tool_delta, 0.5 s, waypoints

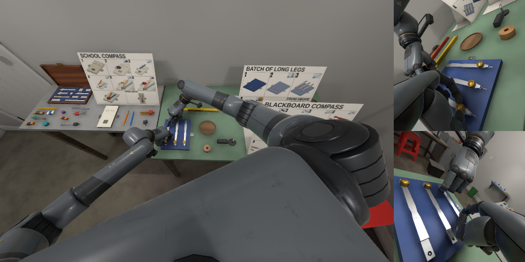R -126 675 442, -12 99 -8, -84 -14 -52, 0, tips 35 77 94, 30 110 121, 6 40 65, -13 38 59. L -175 672 301, -2 100 0, -60 -1 -80, 3, tips 17 -32 107, 25 -58 109, 6 -44 67, -13 -41 60. Base. Head -24 61. Camera 696, 0 88 48, 100 0 0

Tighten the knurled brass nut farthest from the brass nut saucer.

R500499502501500500500t500500500i500497501m500499500r500500500 L501497500501500575497t501493498i500506497m500499496r500499497 B500500500
